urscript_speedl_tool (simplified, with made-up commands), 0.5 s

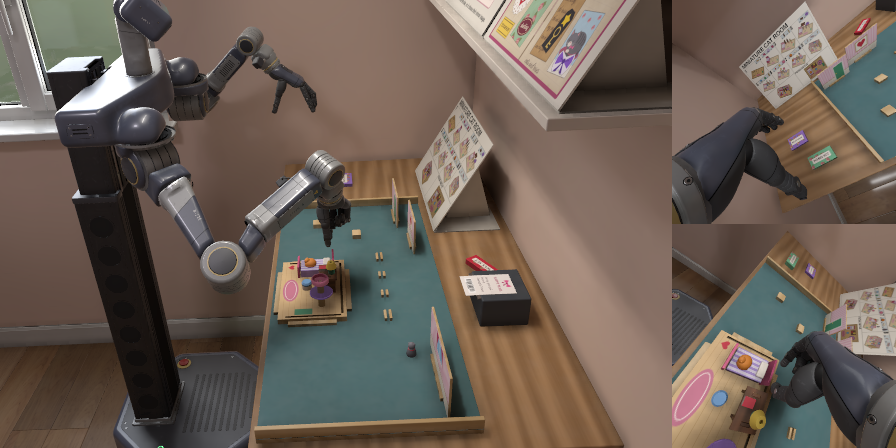R -51 768 1290, 0 99 -15, 9 15 98, 16, tips 15 25 124, 15 69 125, 6 43 72, -10 40 65, -21 39 58. L -157 607 1802, 0 100 0, -100 0 -2, 96, tips 15 12 123, 21 -106 124, 4 -106 125, -13 -107 122, -28 -104 102. Base. Camera 1697, -2 49 87, 100 4 0

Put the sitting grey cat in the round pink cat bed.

right: speedl(in_tool([-0.086, -0.114, 0.028, -0.06, 0.03, 0.99]), a=5)
right: rq_move(205)
right: set_thumb([0.000, -0.003, 0.001])
right: set_index([0.000, 0.005, 0.001])
right: set_middle([0.000, -0.001, 0.002])
right: set_ring([0.000, 0.000, 0.002])
right: set_little([0.000, 0.000, 0.002])
left: speedl(in_tool([0.001, 0.000, 0.000, 0.00, 0.00, 0.00]), a=5)
left: rq_move(0)
left: set_thumb([0.000, 0.000, 0.000])
left: set_index([0.000, 0.000, 0.000])
left: set_middle([0.000, 0.000, 0.000])
left: set_ring([0.000, 0.000, 0.000])
left: set_little([0.000, 0.000, 0.000])
set_base([0.000, 0.000, 0.000])
